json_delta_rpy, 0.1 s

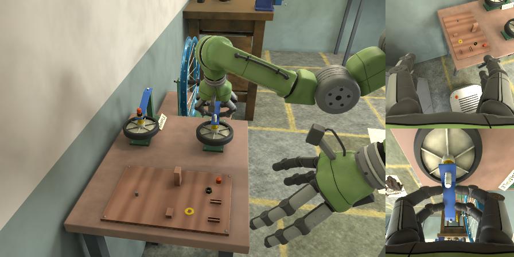R 483 -308 857, -1 -41 -91, 100 0 -1, 18, tips 18 -18 131, 18 16 131, -18 16 131, -18 -18 131. L 341 134 957, 69 -17 -70, -28 -96 -5, 126, tips 18 74 147, 18 -74 147, -18 -74 147, -18 74 147. Base. Camera 420 490 1333, 14 -82 -56, -99 -17 -1

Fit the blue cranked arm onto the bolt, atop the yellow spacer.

{"right": {"position": {"x": -0.1, "y": 0.1, "z": -0.9}, "grip": 0.16, "thumb": {"thumb_x": 0.0, "thumb_y": -1.0, "thumb_z": 0.1}}}
